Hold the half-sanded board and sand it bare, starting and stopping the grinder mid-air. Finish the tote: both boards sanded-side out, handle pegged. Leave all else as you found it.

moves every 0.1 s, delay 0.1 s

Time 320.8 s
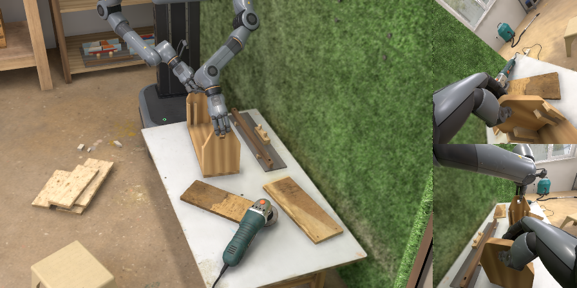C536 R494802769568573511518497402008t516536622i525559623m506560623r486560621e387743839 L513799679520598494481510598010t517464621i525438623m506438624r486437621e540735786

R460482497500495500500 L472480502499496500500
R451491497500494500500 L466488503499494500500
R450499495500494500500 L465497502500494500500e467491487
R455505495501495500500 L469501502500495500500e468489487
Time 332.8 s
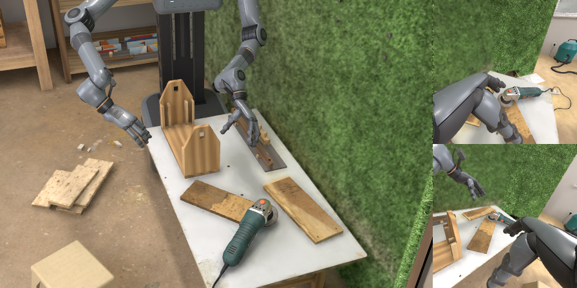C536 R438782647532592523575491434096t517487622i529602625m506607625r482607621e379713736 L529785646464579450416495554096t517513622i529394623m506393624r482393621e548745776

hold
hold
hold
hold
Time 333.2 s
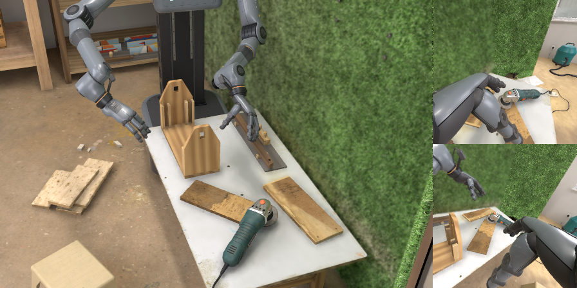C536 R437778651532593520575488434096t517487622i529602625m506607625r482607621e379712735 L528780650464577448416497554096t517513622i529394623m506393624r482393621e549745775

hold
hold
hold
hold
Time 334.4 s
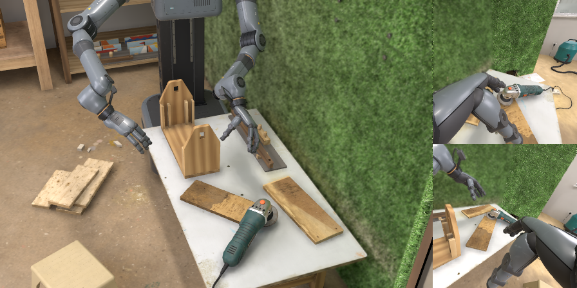C536 R438791648532592521575490434096t517487622i529602625m506607625r482607621e381721733 L529793648464578449416496554096t517513622i529394623m506393624r482393621e548752773

R500509500e498511500 L500509500e501513500
R500501500
L500498500
L500500501
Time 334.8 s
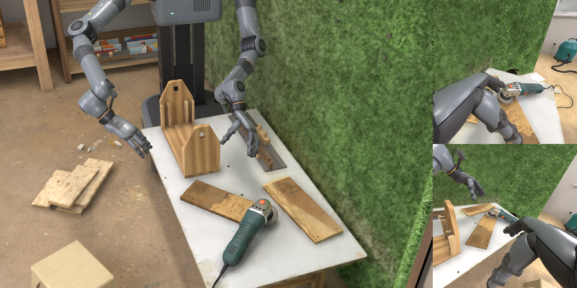C536 R438794648532592521575490434096t517487622i529602625m506607625r482607621e381726733 L529796648464578449416496554096t517513622i529394623m506393624r482393621e548758773

hold
hold
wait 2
Re499502500 L500499500e500503500
Re498503501 Le501506500
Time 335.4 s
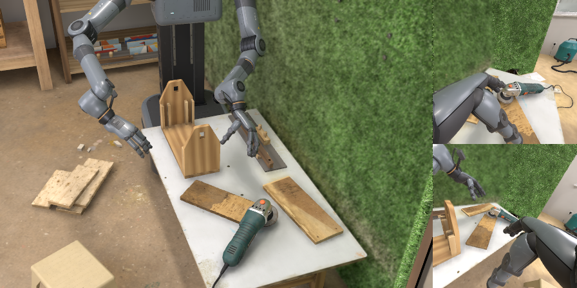C536 R438794648532592521575490434096t517487622i529602625m506607625r482607621e381726733 L529796648464578449416496554096t517513622i529394623m506393624r482393621e548757773

R500499500e497504501 Le501507500
Re496504501 Le502508499
Re496505501 Le502509499
Re496506501 Le502510499
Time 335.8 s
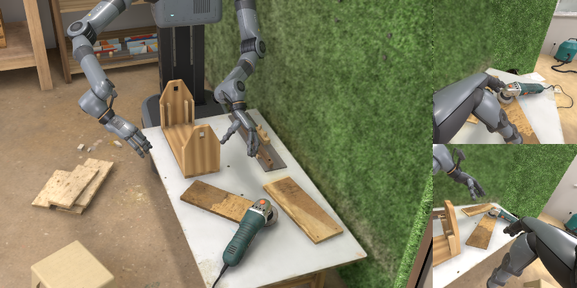C536 R438794648532592521575490434096t517487622i529602625m506607625r482607621e380728733 L529796648464578449416496554096t517513622i529394623m506393624r482393621e549760773

Re496507501 Le502511499
R500499500e495508501 Le502513499
Re495508501 Le502514498
Re495509501 Le502514498
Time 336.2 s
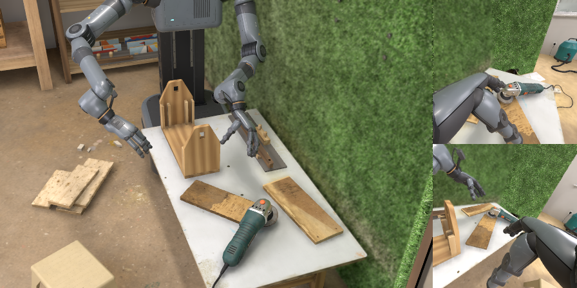C536 R438794648532592521575490434096t517487622i529602625m506607625r482607621e378731734 L529796648464578449416496554096t517513622i529394623m506393624r482393621e550765773

Re495509501 Le502515498
R500499501e495510501 Le502516497
Re495511501 Le502517497
Re495511501 L500499500e502517496
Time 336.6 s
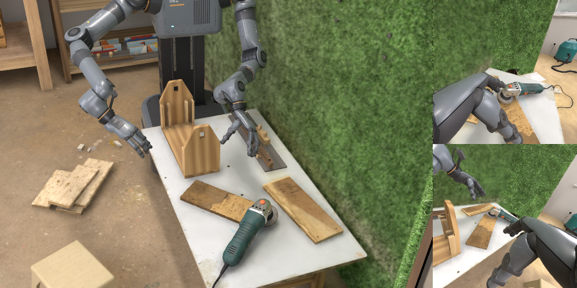C536 R438794648532592521575490434096t517487622i529602625m506607625r482607621e376735734 L529796648464578449416496554096t517513622i529394623m506393624r482393621e551772772

Re496511500 Le502517496
Re496511500 Le501517495
Re496512500 Le501517495
Re497512500 Le501517495
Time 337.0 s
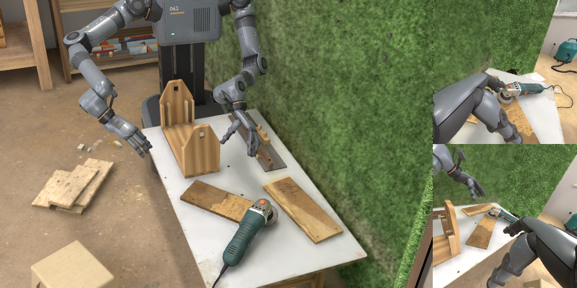C536 R438794648532592521575490434096t517487622i529602625m506607625r482607621e374740735 L529796648464578449416496554096t517513622i529394623m506393624r482393621e551779770

Re497512500 Le501516495
Re497512500 Le501516494
Re497512500 L501500499e501516494
Re498512500 Le501516494
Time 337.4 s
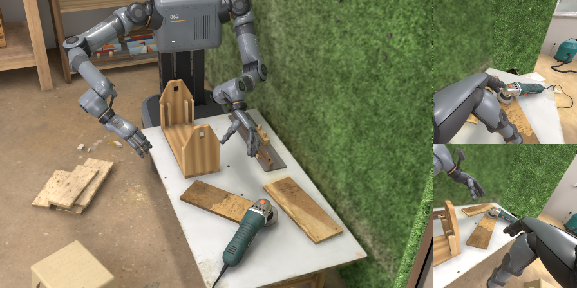C536 R438794648532592521575489434096t517487622i529602625m506607625r482607621e372745735 L529796648464578449416496554096t517513622i529394623m506393624r482393621e552786768

Re498512500 L500500500e501515494
Re498512500 Le500515494
Re498512500 Le500515493
R500500501e498513500 Le500515493
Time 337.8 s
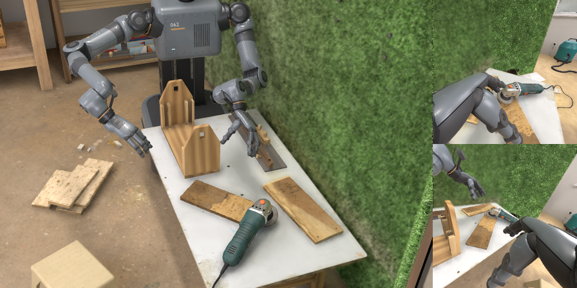C536 R438794648532592521575489434096t517487622i529602625m506607625r482607621e371750735 L529796648464578449416496554096t517513622i529394623m506393624r482393621e552793765

Re499513500 Le500515493
Re499513499 Le500514492
Re500513499 Le500514492
Re500513499 Le500513492
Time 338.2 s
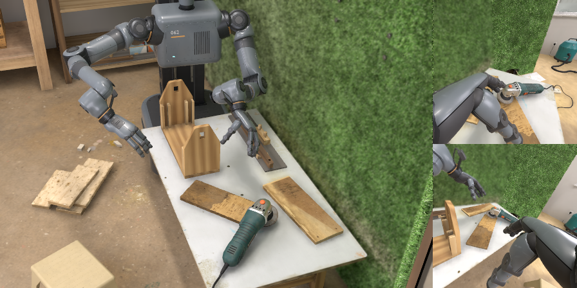C536 R438794648532592521575490434096t517487622i529602625m506607625r482607621e371755735 L529796648464578449416496554096t517513622i529394623m506393624r482393621e552799762

Re500513499 Le500513492
Re500513499 Le500513492
Re500514499 Le500513492
R500500500e501514499 Le499512492
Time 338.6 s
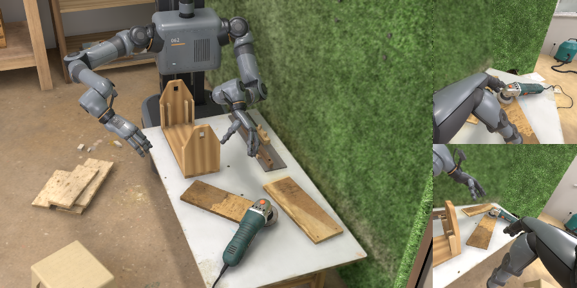C536 R438794648532592521575489434096t517487622i529602625m506607625r482607621e371761734 L529796648464578449416496554096t517513622i529394623m506393624r482393621e552805759

Re501513498 Le499512492
Re501513498 L500500500e500511492
Re501511499 L500501500e500510493
Re501509499 Le499507495
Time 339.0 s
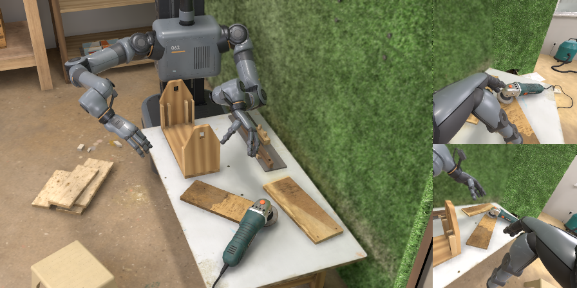C536 R438794648532592521575490434096t517487622i529602625m506607625r482607621e371767734 L529796648464578449416496553096t517513622i529394623m506393624r482393621e552810755

Re501508499 Le499506496
R500501501e501507499 Le500505496
Re500506499 Le500505496
hold
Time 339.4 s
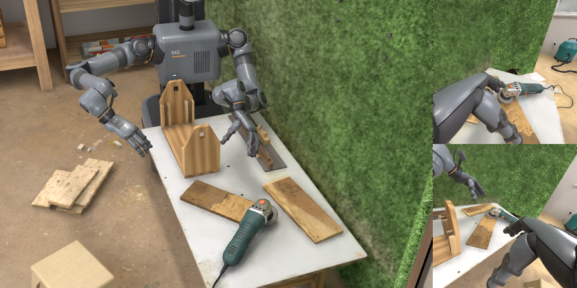C536 R438794648532592521575490434096t517487622i529602625m506607625r482607621e371770733 L529796648464578449416496554096t517513622i529394623m506393624r482393621e552813753

R500500500e501504499 Le500503498
L500501500
hold
hold
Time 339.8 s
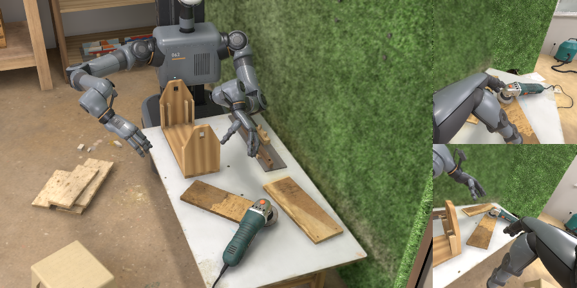C536 R438794648532592521575490434096t517487622i529602625m506607625r482607621e371772733 L529796648464578449416496554096t517513622i529394623m506393624r482393621e552814752

hold
hold
L512511490497501502500t500496501i500504501m500505500r500504500
L525522479495502504500i500505501r500505500
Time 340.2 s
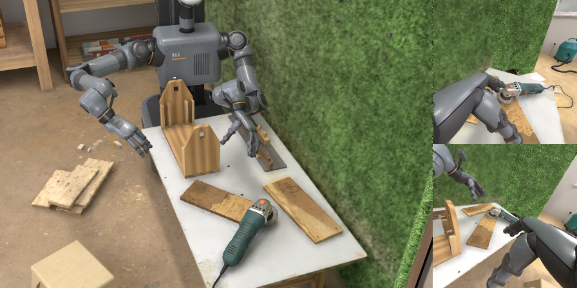C536 R438794648532592521575490434096t517487622i529602625m506607625r482607621e371772733 L529796647464578449416496554096t517513622i529394623m506393624r482393621e552814752

L531528474494501504500m500506500
L531527474493501504500t500496501i500502500m500501500r500505500
L529527475493500504500t500492502i500504501m500501501
L529528474492499504500t500497500i500502500m500503500r500501500
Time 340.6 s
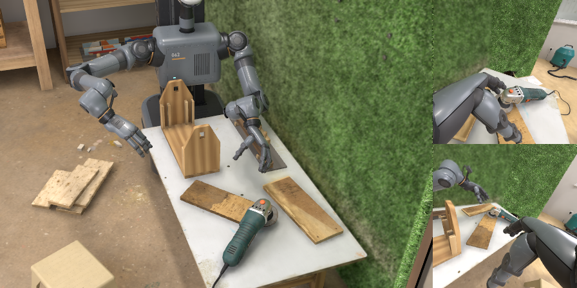C536 R438794648532592521575490434096t517487622i529602625m506607625r482607621e371772733 L541807636458571443417496556093t517508623i529399624m506398624r483400621e555817756

L527528473492498503500t500496501i500503501m500502500r500501500
L527529472492497502500t500494501i500504501m500503500
L525529472492496502500t500502500i500499500m500501500
L522527474492496502500i500499499
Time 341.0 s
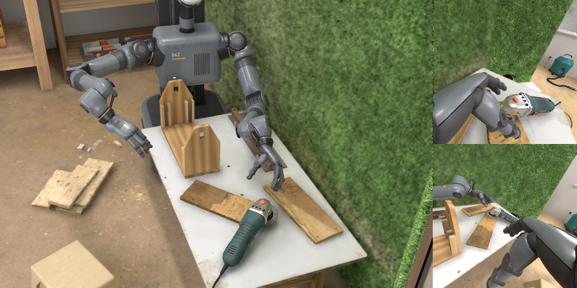C536 R438794648532592521575490434096t517487622i529602625m506607625r482607621e371772733 L553819624457563435416498554083t517501625i528403626m506401625r483401621e555817756

L513517483i500498499
L505506494498499501500
hold
hold
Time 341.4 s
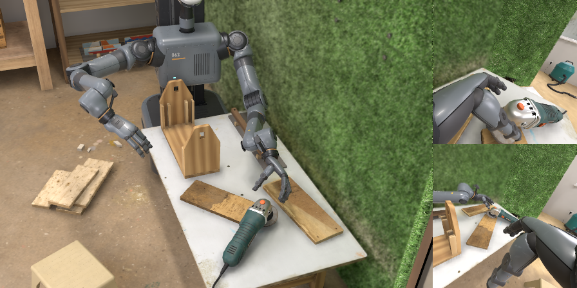C536 R438794648532592521575490434096t517487622i529602625m506607625r482607621e371772733 L558825618457558430415500552088t517505624i528402625m506401625r483401621e553815753

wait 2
L500500499
hold
L500499499
hold
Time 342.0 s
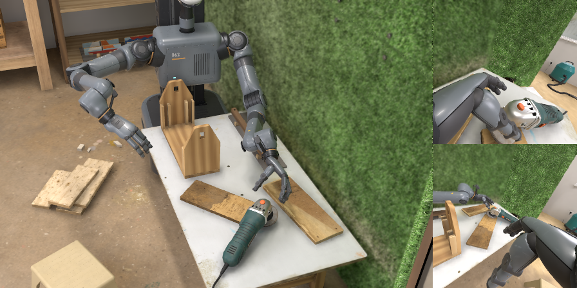C536 R438794648532592521575490434096t517487622i529602625m506607625r482607621e371772733 L558825618457558430415500552088t517506624i528402625m506401625r483401621e553815753

hold
hold
L495506493
L491511485
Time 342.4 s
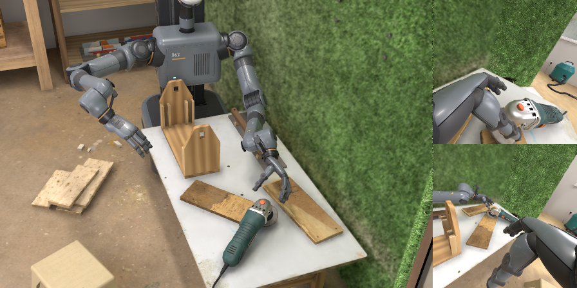C536 R438794648532592521575490434096t517487622i529602625m506607625r482607621e371772733 L558825617457558430414500552088t517506624i528402625m506401625r483401621e553815753

L488513481
L489513481
L488513482
L489512484
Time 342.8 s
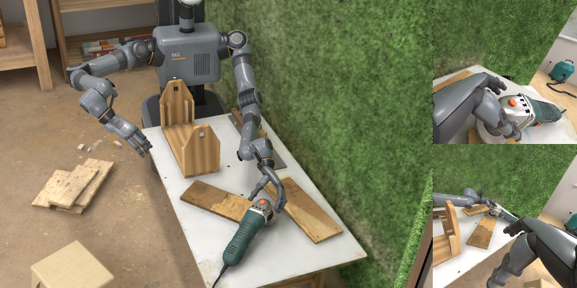C536 R438794648532592521575490434096t517487622i529602625m506607625r482607621e371772733 L553830609457558430415500552088t517506624i528402625m506401625r483401621e547808746

L493507490
L498503497
hold
Lt500498500i500503500m500503500r500502500
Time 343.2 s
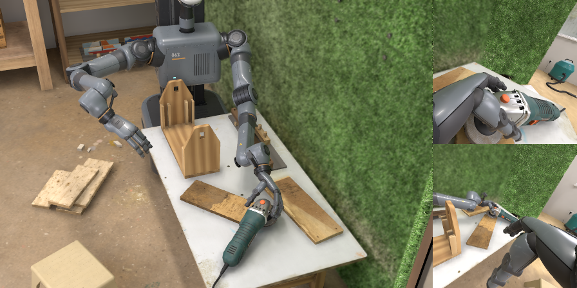C536 R438794648532592521575490434096t517487622i529602625m506607625r482607621e371772733 L551833606458558430414500552088t517506624i528402625m506401625r483401621e541800741

Lt500496500i499506500m500505500r500505500
Lm500505500
Lt500497499i499505500m500505500r500505500
Lt500497499i499506500m500505500r500505500
Lt500497500m500505500r500505500
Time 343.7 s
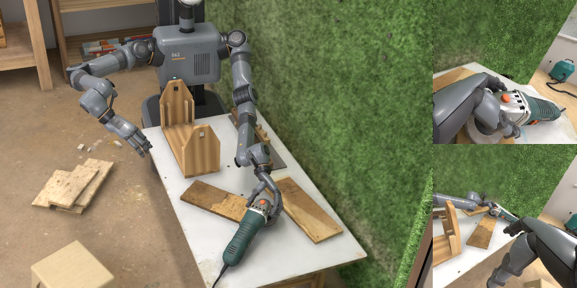C536 R438794648532592521575490434096t517487622i529602625m506607625r482607621e371772733 L551833606458558430414500552078t517501624i528408625m506407625r483406621e541801741

Lt500494500i499505500m500505500r500505500
Lt500494500i499505500m500505500r500505500
Li499505500m500505500r500505500
Lt500495500i499505500m500505500r500505500
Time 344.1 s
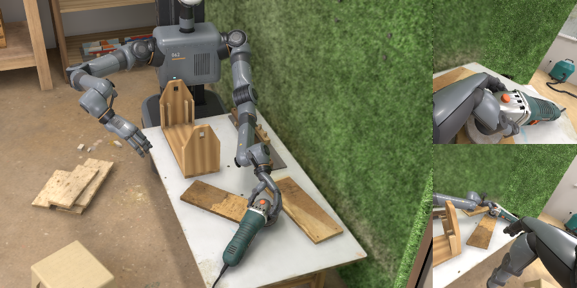C536 R438794648532592521575490434096t517487622i529602625m506607625r482607621e371772733 L551833606458558430414500552066t517496624i527414625m506413625r484412621e541801741

Lt500495500i500501500m500505500r500505500
Lt500495500i500499500m500505500r500505500
Lt500499500i500501500m500501500r500505500
Lt500486499i499509499m500504499r500504500
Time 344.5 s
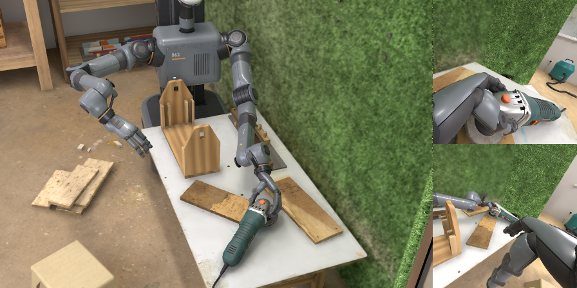C536 R438794648532592521575490434096t517487622i529602625m506607625r482607621e371772733 L551833606458558430414500552059t517491623i527416625m506417625r484418621e541801741

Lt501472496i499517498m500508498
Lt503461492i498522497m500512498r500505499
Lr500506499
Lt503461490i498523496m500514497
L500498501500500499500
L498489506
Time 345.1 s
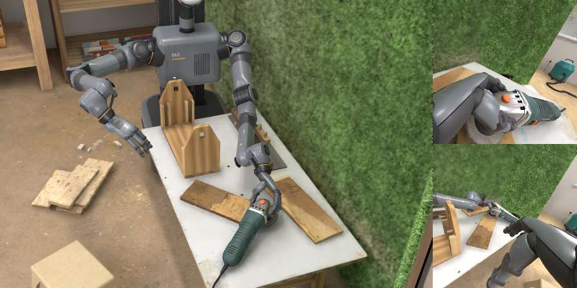C536 R438794648532592521575490434096t517487622i529602625m506607625r482607621e371772733 L551833606457557430414500552054t517489624i527418625m506418625r485421621e541801741

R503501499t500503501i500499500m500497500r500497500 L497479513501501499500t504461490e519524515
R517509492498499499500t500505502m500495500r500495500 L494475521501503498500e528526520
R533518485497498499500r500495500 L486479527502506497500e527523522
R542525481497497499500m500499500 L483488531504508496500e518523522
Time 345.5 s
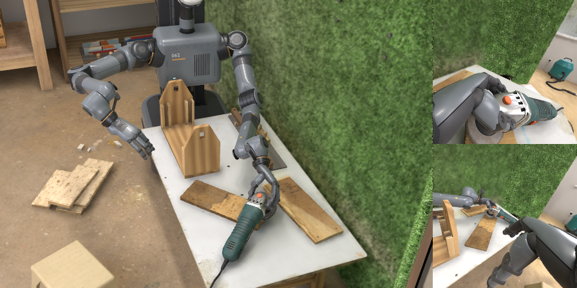C536 R443797646532592521575488435093t517491623i528597626m506603625r482603621e373774731 L548828612457560432416501554053t515488624i527419624m506419624r484420621e547809747

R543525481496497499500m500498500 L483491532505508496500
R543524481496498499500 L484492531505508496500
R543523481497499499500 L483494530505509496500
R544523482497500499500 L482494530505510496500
